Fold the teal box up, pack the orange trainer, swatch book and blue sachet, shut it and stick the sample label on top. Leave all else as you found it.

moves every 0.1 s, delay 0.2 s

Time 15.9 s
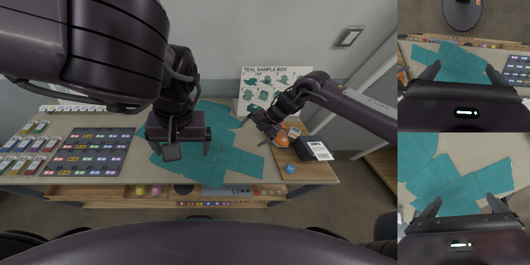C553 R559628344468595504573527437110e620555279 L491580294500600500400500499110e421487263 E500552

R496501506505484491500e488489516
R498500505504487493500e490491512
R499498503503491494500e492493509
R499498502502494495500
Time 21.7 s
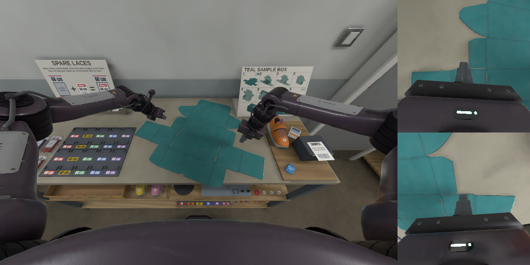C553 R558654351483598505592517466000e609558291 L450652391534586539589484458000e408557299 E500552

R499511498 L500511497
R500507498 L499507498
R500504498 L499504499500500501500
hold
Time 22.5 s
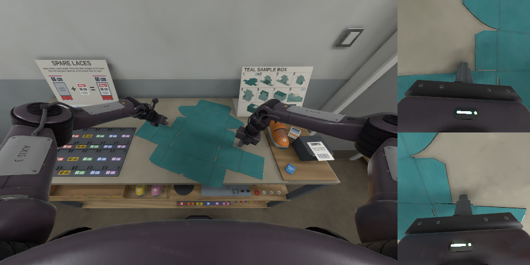C553 R559663352483598506592518466000e608561292 L450662392533586539589485458000e411562300 E500552

R501502500500496500500 L498499486500497500500
R501502500500497500500 L497499482500496500500
R502502500500497500500 L498500479500495500500
R502502501500496500500 L498500479500494500500
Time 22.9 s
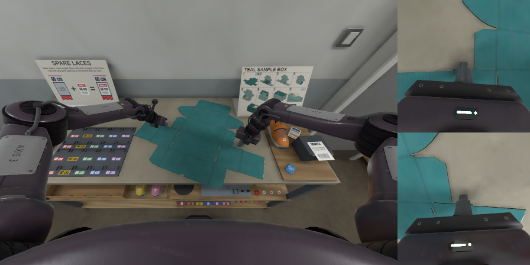C553 R559662352483598505594518470000e608561293 L449661387531586541591485461000e406559298 E500552

R502502502501495499500 L498500478500494500500
R503502502501494499500e495497504 L498499479500495500500
R504501503501494500500 L498500479500495500500
R504501504501493500500 L498500479500494500500
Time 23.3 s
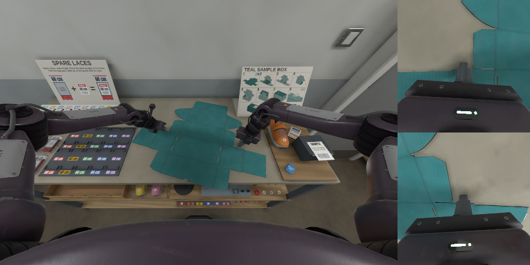C553 R559662352483599504596517476000e607560294 L449661378528586544594485469000e399557293 E500552

R504501503500492500500 L498500478499494500500
R504501503501493500500 L498500478499495500500
R503501503501493500500 L498499479500495500500
R503501503501494500500 L498499479500494500500
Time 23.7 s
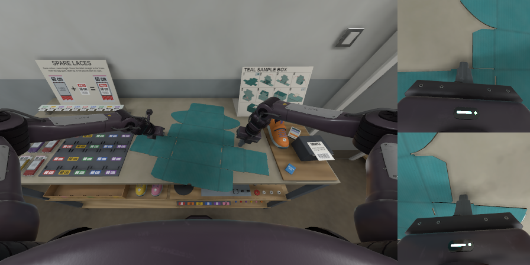C553 R560662353482598501598518487000e606559295 L447661369524586546596485478000e393557288 E500552

R503501503501495499500 L498500479500494500500
R503501502501496499500 L498500479500495500500
R503501502501497500500 L498500479500495500500
R503501502500497500500 L499500481500495500500
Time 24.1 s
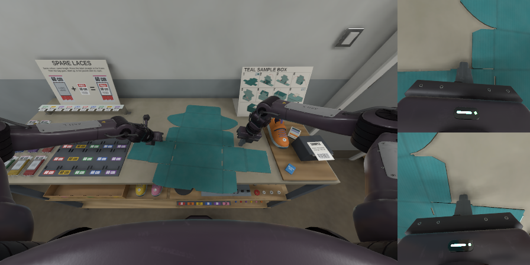C553 R561662354483598500598517496000e605559296 L446661360520585548598485486000e388557282 E500552

R503501502500497500500 L499500486499497500500
R502501502501497500500 L499500491499498500500e496506494
R502501501 L500500495e498505497
hold
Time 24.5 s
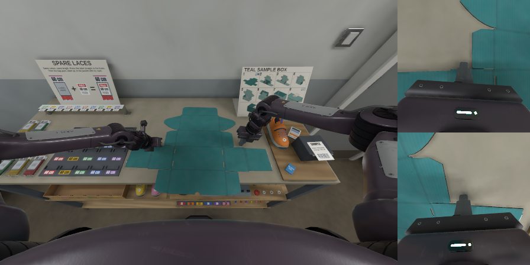C553 R561662354482598499598518500000e604558296 L446661353517586549599485492000e385558278 E500552

L501499500500500500500
hold
hold
hold
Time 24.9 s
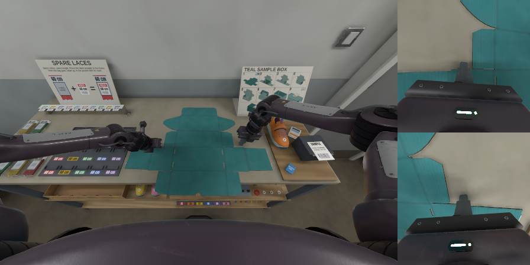C553 R561662354482598500598518501000e605558296 L446661352517586549599485493000e385558278 E500552

R502495500 L501495499
R501489499500500500526 L501489499500500500540
R493483492500503502500 L501484500498500497540
R485480484500508506500 L500482500495501493540
R474483473500515511500 L501485502490503487540
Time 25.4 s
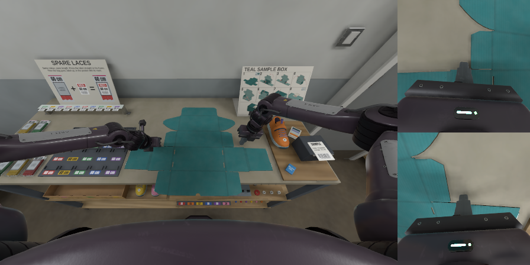C553 R560658353481598500598519499000e606557294 L446657352518586547598483493000e384556276 E500552

R464487463500520515500 L502489504486503481540
R459490458500522517500e527508467 L502492505484504477537
R457491457500523518500 L502493506483504475500
R457491457500524519500 L503493506482504475500
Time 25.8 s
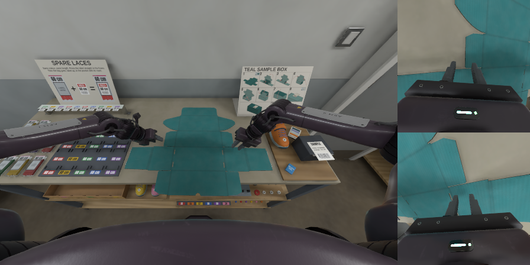C553 R543652336459591510586541469026e618559282 L446652355548584526587451496059e383556275 E500552

R457491457500524519500 L503492505482505475500
R457490457500524519500 L502490505482505475500
R458490457500524519500 L502490506482505475500
R460491458500523518500 L502490506483504476500
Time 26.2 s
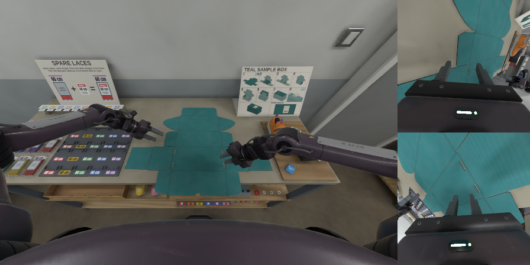C553 R526648319444579525559559445026e626564267 L447649357575566504566425506061e390561284 E500552

R461491460501522518500e498521494 L501490505485503479500
R467493465502519516500 L500492503489503485500
R473496469504516513500 L500494501493502490500
R477501471507513511500 L500496500496501494500
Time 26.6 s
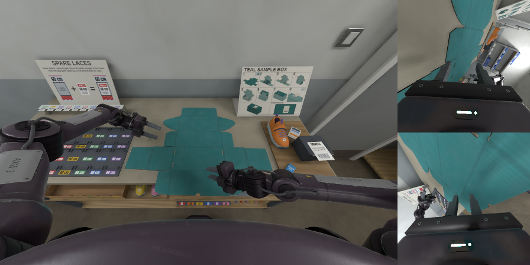C553 R510644302437563546520570432026e626574263 L447645360591539488541411522061e406572295 E500552

R484510475514509508500
R489518478522505505500e471556482 L501498498500500499500
R492524479529502502500
R494527480533501500500
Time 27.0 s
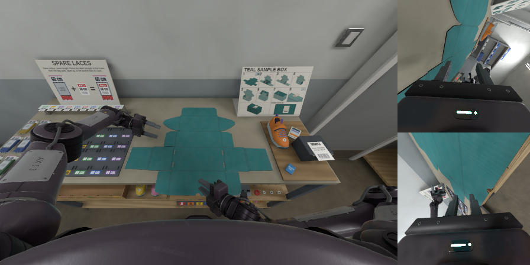C553 R502648292438544565501583445026e616596259 L447644361593533486536410525061e410575297 E500552

R493525484532500500500e466539473
R491522490529500500500e469532467
R491517496521500499500e475523473
R491511502512500499500e483513483
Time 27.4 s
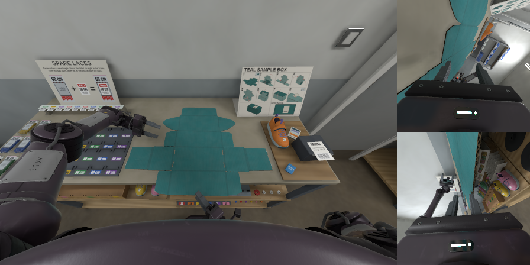C553 R499659285438509578500599489026e602614247 L447644361593533486536410525061e410575297 E500552

R495505504505500500500e492506492
hold
hold
hold
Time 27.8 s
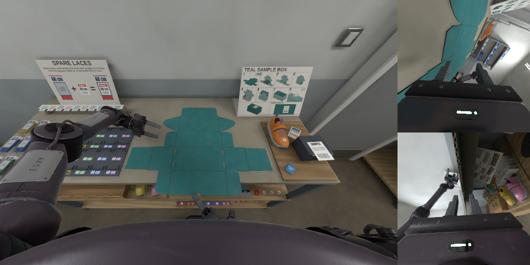C553 R497662286438500579500600500026e597617242 L447644361593533486536410525061e410575297 E500552

hold
R500500499
hold
L501499498
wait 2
R498499503
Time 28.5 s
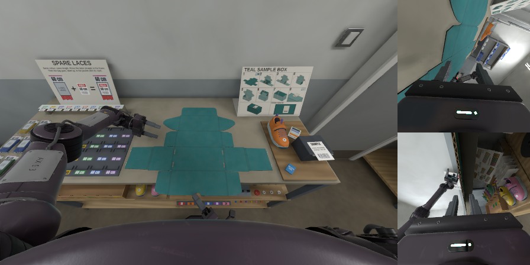C553 R497662286438500579500600500026e597617242 L447644361593533486536410525061e410575297 E500552

R494499507
R491500512
R489500515
R490499513
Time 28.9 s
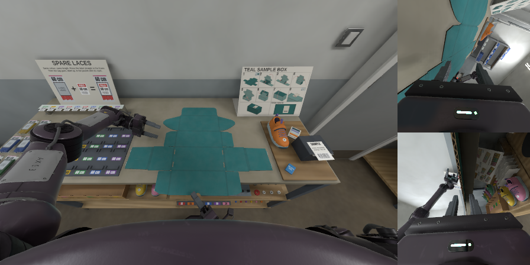C553 R494662290438500579500600500026e595618244 L447644361593533486536410525061e410575297 E500552

R493499509
hold
R500500500
R500500499500500500474
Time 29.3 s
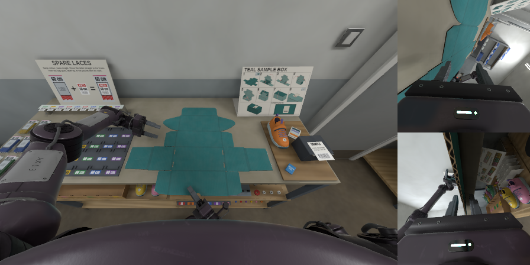C553 R491662294438500579500600500026e593619245 L447644361593533486536410525061e410575297 E500552

hold
R501499499
hold
hold
hold
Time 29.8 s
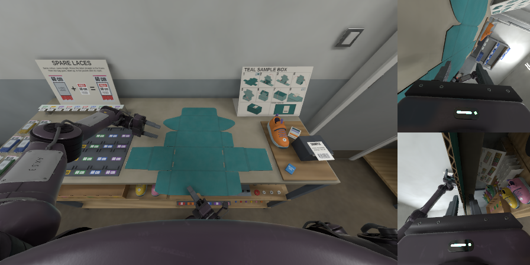C553 R491662294438500579500600500011e593619245 L447644361593533486536410525061e410575297 E500552

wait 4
R502500499
hold
hold
hold
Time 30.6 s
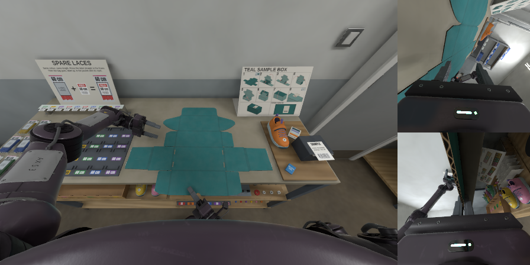C553 R491662294438500579500600500003e593619245 L447644361593533486536410525061e410575297 E500552

R501492498499500500500
R501483497498500500500
R501471496497500500500
R501462495496500500500e516489507
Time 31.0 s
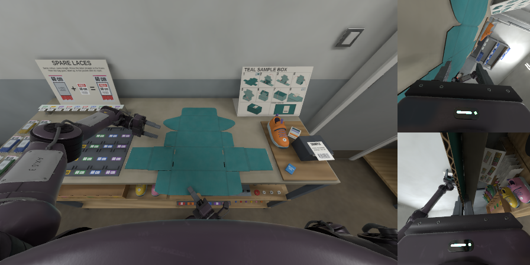C553 R491659294438502579500600498003e596618246 L447644361593533486536410525061e410575297 E500552

R501457494495500500500e516488507
R500455493495500501500e515489504
R500456493495500501500e512491502
R500458494496500501500
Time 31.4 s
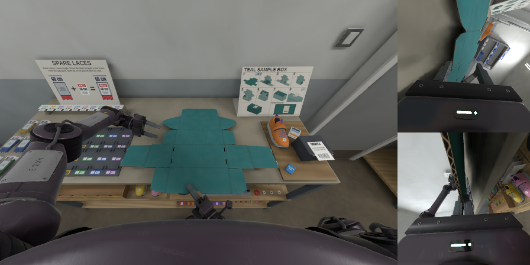C553 R491641291439509578500599489003e603613248 L447644361593533486536410525061e410575297 E500552

R500468496497500501500
R501479497
R501489498500499500500
hold
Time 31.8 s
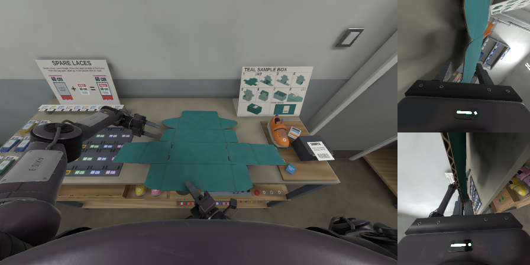C553 R491627290439514578500598482003e606611247 L447644361593533486536410525061e410575297 E500552

hold
hold
L511500497500500499496
L523502497500499497480
L535504497500498496500
